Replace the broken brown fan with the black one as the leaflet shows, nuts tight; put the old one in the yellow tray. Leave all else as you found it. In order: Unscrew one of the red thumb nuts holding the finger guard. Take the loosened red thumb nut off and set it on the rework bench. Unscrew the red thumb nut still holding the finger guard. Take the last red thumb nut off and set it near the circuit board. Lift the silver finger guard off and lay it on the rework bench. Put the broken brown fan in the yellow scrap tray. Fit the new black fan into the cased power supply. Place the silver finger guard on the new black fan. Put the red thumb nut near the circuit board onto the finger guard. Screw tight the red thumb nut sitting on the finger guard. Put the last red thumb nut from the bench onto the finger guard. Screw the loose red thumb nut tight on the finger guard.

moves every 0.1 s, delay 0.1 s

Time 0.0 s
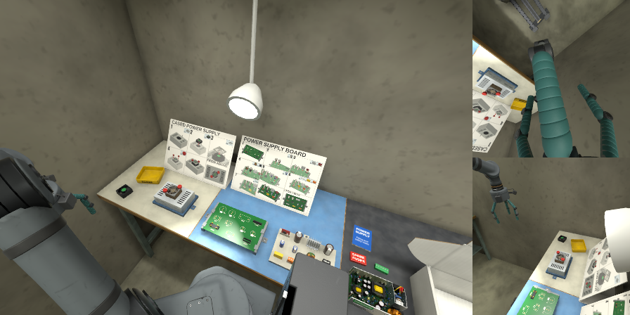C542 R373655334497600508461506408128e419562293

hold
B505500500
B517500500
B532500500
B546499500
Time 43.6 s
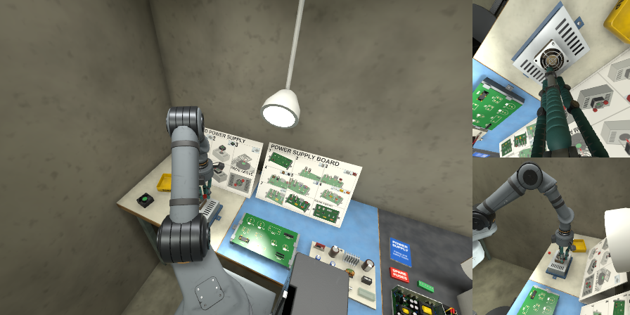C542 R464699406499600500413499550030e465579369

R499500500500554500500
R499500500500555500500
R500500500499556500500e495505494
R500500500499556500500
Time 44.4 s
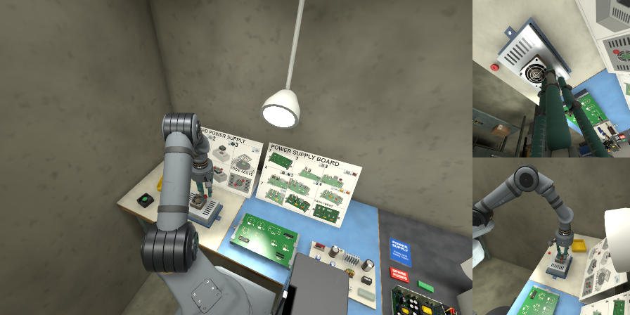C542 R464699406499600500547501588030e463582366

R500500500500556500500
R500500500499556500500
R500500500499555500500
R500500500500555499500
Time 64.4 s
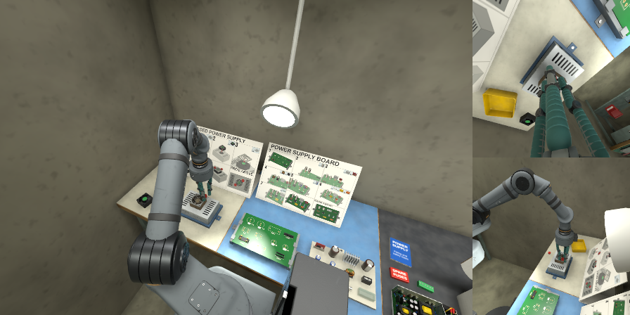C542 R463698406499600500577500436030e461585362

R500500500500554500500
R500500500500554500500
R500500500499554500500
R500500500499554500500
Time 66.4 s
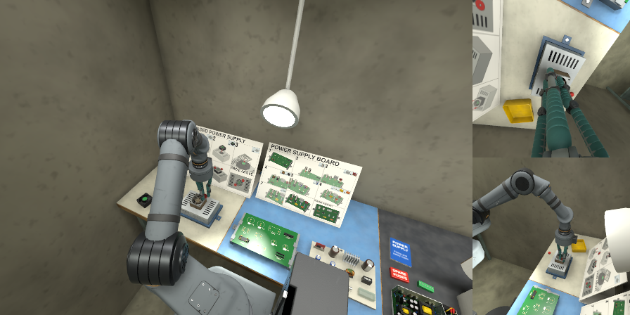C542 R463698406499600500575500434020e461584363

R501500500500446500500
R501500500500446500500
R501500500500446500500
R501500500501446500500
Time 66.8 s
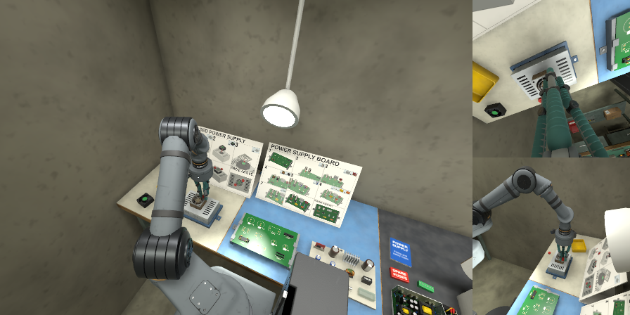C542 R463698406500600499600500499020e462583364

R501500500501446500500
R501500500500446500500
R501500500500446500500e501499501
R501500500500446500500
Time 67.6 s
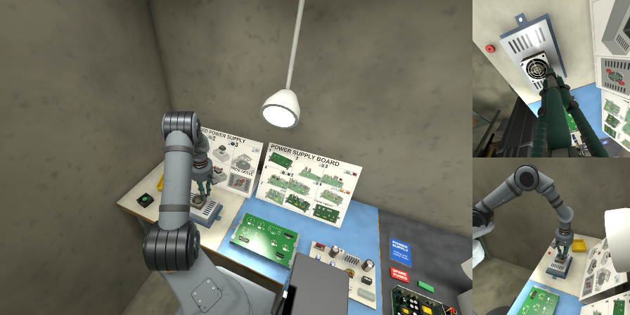C542 R463698406499600499486500599020e464580367

R500499500501446500500
R501499500500446500500
R501499500500450500500
R500499500500469500500
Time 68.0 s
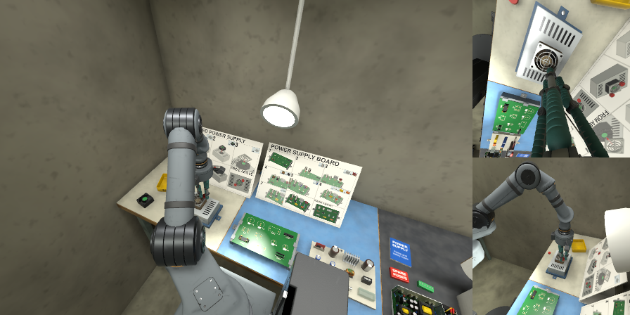C542 R463698406500600500424500565020e465579368

R500499500500489500500
hold
hold
R500499500500506500500
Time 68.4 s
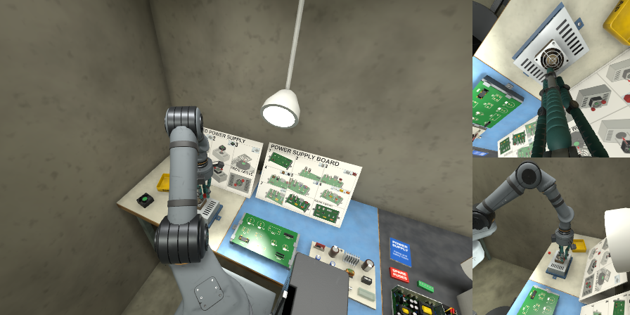C542 R463697406499600500409500542020e465578369

R500497500500513500500
R501493500500524500500
R503492499500535500500
R508495497499544500500
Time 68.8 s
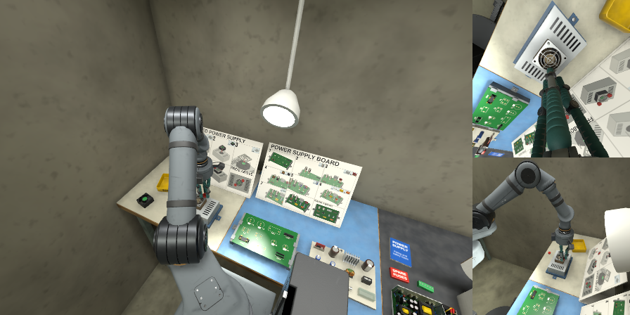C542 R464695406499600500424499565020e465577367

R514500495499549500500
R523508493500552500500
R530515490500552500500
R534519489499553500500
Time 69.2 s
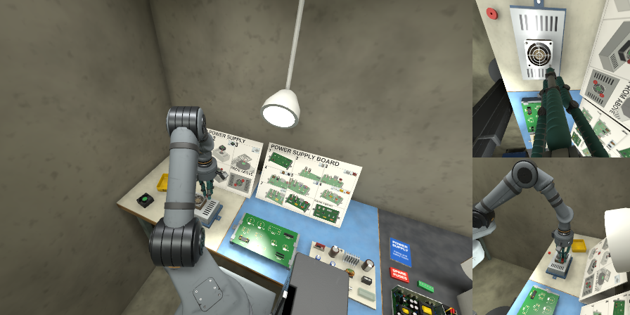C542 R472697403499600500487500599020e471578366

R534521489499553499500
R532523489500553499500e518517500
R528525490500552499500
R521526493500547499500
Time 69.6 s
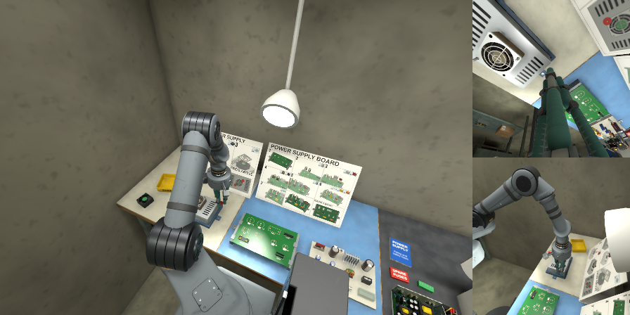C542 R486706399499600500562501578020e479585367

R514527496500541500500
R507525498500530500500
R502520499500519500500
R499512500500510499500
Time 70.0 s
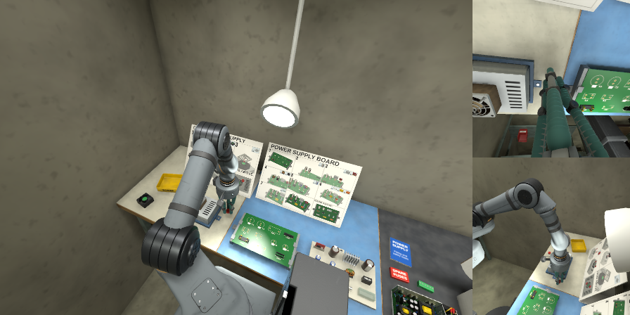C542 R491717397499600499592501538020e482592369

R499506500
hold
hold
R500501500500500500510
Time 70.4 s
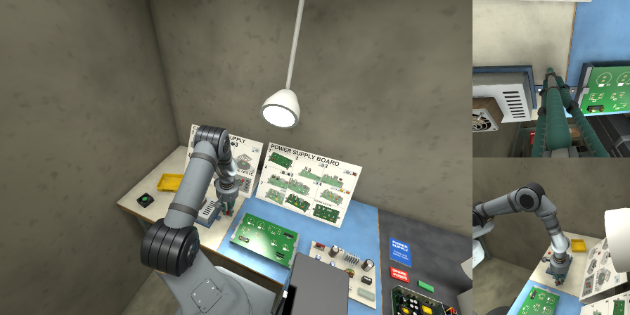C541 R491720397500600500595500530020e482594370

hold
hold
hold
R501497500500501500500
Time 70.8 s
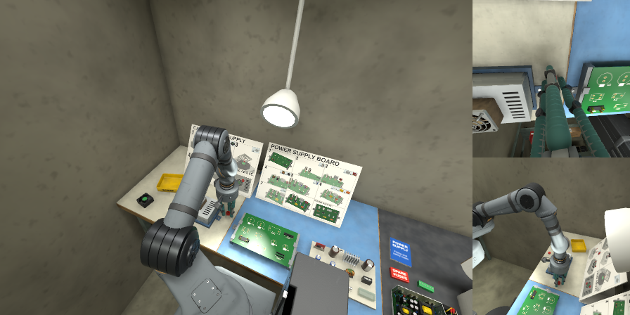C542 R491720397500600499596500530030e482594370

R500493500500504500500
R500485500500510500500
R500475500500517500500
R499465500500523500500
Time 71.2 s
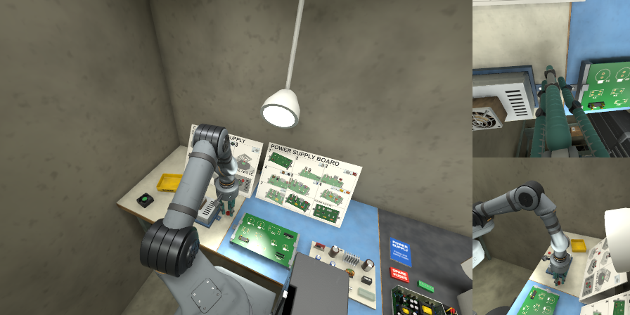C542 R491715397500600500598500519030e481589367

R497458500500527500500
R490460500500529500540
R479468500499529500540
R467479501499529500540
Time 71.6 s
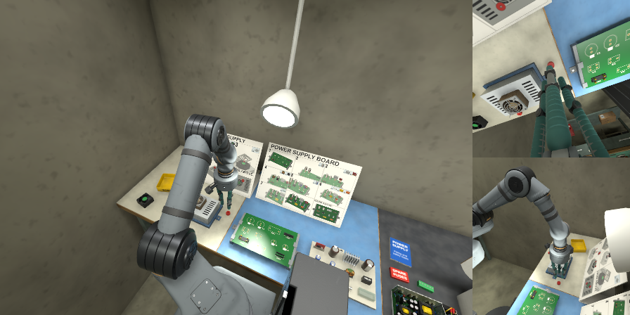C542 R488698397500600501598500479033e476578360

R456489502499530500540
R449496502499530500540
R448499502500529500540
R453500501500526500535
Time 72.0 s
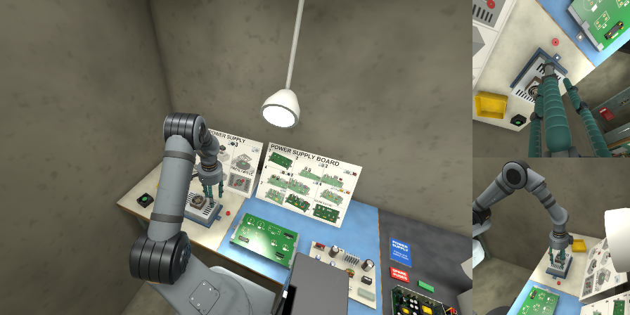C542 R469694398500600499579500439066e462578357

R461502501500521501500
R473503501500515501500
R486504501500509500500
R494503500
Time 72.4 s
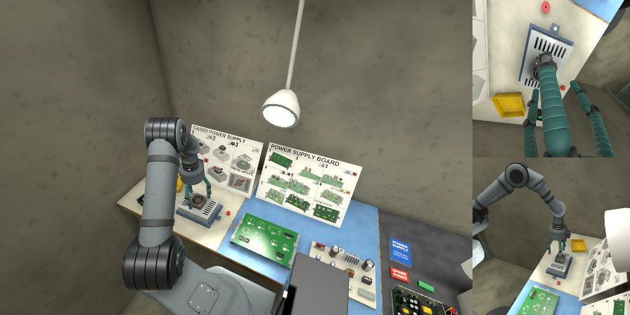C542 R454695398500600499559500419096e454580356

hold
R500500500501500501500
hold
hold
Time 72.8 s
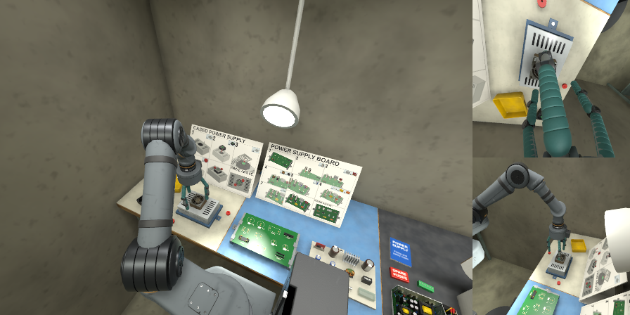C542 R453695398499600500557500418096e454580356

hold
R499505500
R499510500500501499500
R499513501
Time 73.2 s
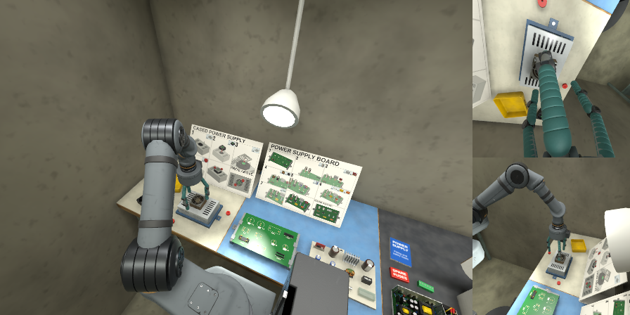C542 R453696398499600500557500418096e454580356

R499512501500500500470
R500508500
R500505499500500500500
hold
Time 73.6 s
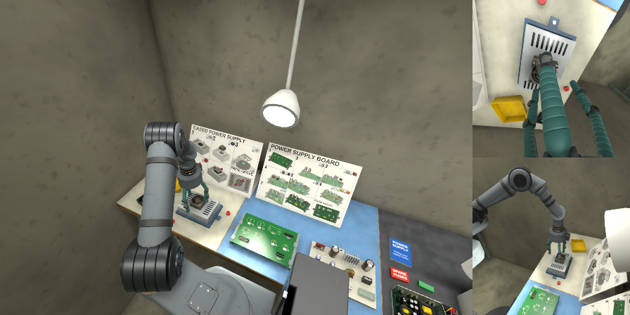C542 R453701398500600500557500418085e453584358

R500500500
hold
hold
R500498500
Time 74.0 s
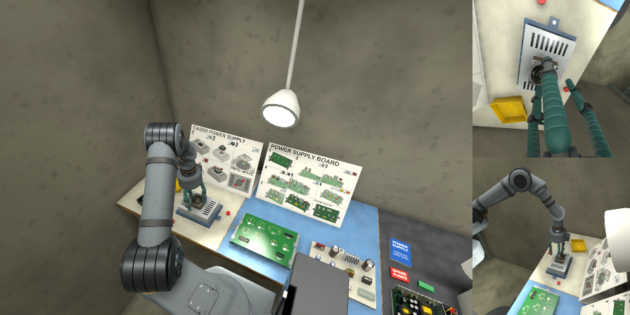C542 R453701398500600500557500418070e453584358

R500496500500500500495
R500492500
R500488500
R499484498
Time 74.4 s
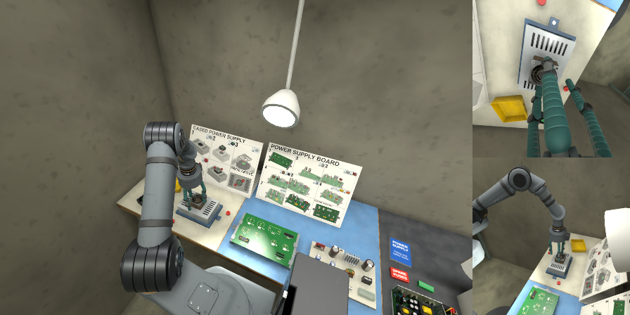C542 R453699398500600500557500418070e454583357

R497482494
R493486486
R489492476
R484500466
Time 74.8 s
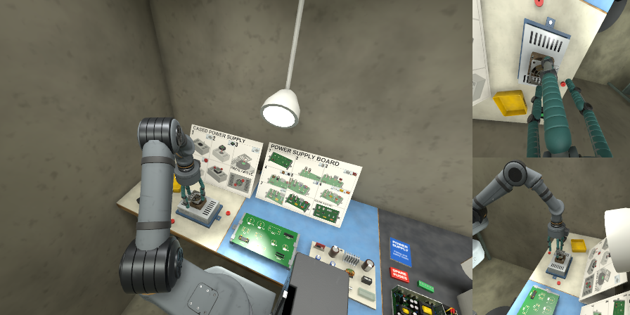C542 R450692394500600500557500418070e451576351

R481507461
R483517463
R486525470
R491534480
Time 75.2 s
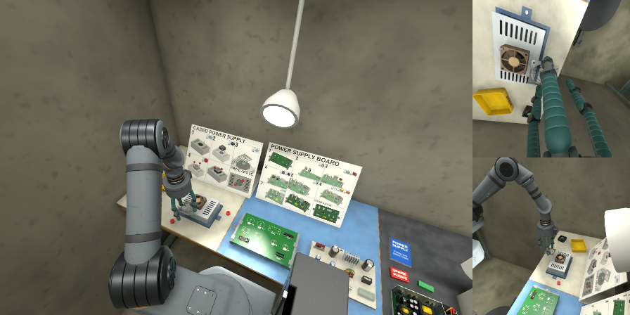C541 R443697379500600500557500418070e446576345

R495540489
R498541496
R500536499
R500527500
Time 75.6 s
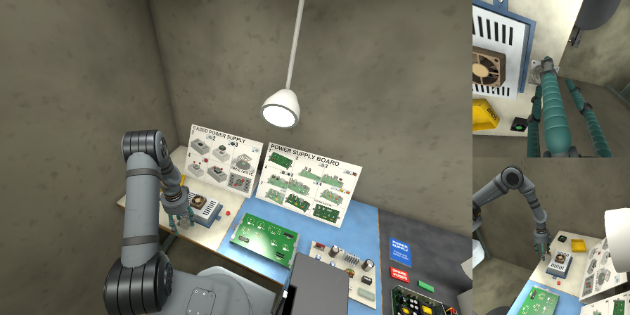C542 R441714374500600499557499418070e444588350

R500518500
R500510500
R500504500
R500501500
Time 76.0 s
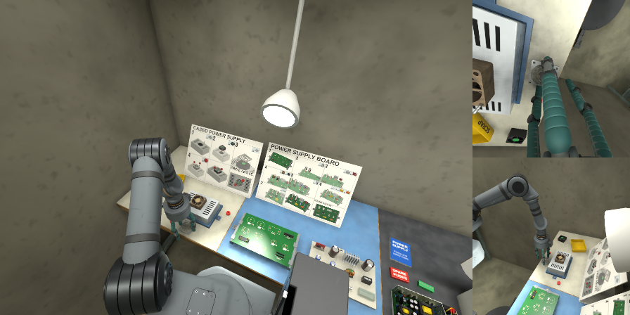C542 R441721374500600500557500418070e444593352

hold
hold
R500500500500500500510
R500500500500500500506
hold
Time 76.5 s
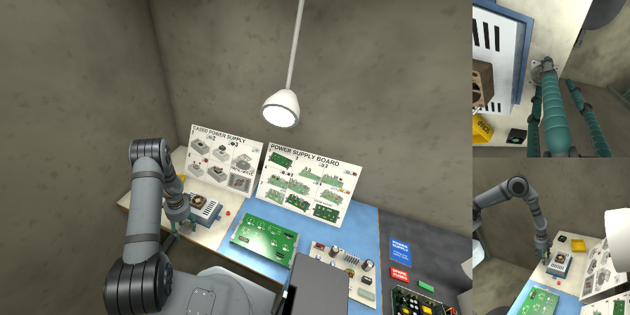C542 R441721374500600500557500418072e444593352

hold
R500498500
R500495500
R500488500
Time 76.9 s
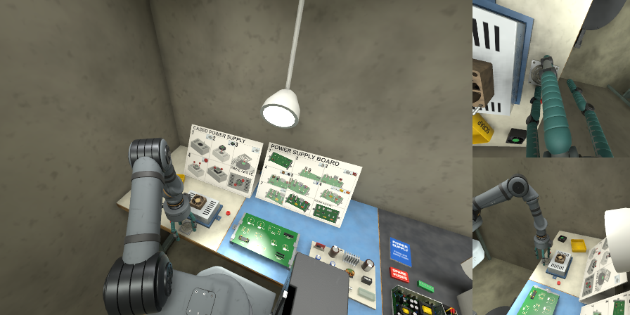C542 R441721374500600500557500418076e444592352

R500479500
R500470500500499500500
R501463501500499501500
R502460504501498503500
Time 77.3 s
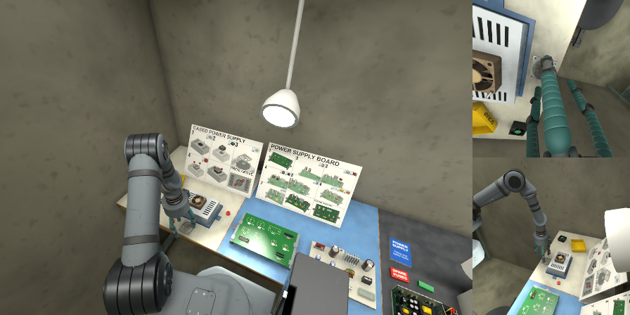C542 R441710374500600500557500418076e445582347

R504463509503496506500
R506470515505493510512
R508477521507490514500
R510484526510487518500e534505490
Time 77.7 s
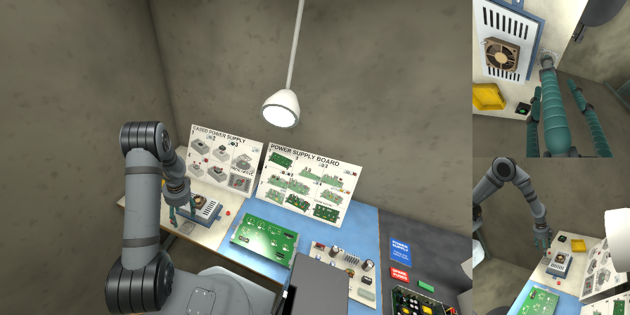C541 R443695379488599506563512423079e454573342

R511489530513486520500
R511491530516486521500
R512491533518486520500
R512494532518487519500
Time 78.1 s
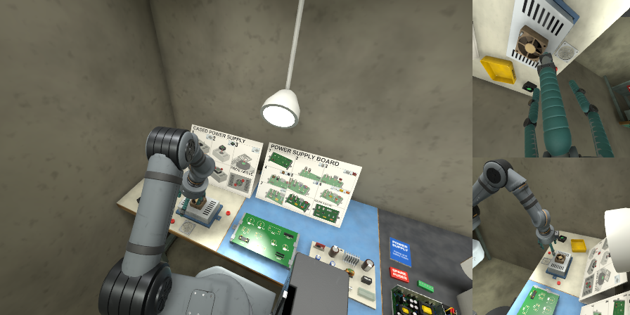C541 R447691390462591517569540440088e466578341

R512498528517490517500
R509501522514492514500
R507504516511495510500
R504506511507497506500
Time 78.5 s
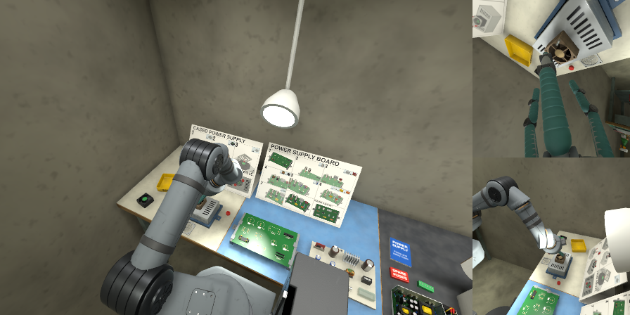C542 R451689401438573529564568464088e480590345

R502507505504499503500
R500505502
R500503500
R500501500500500500500
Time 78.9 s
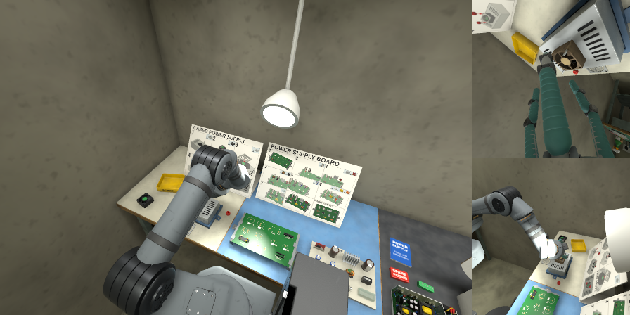C542 R453692404433567532560574471088e484597347

hold
hold
R500508500
R500516499
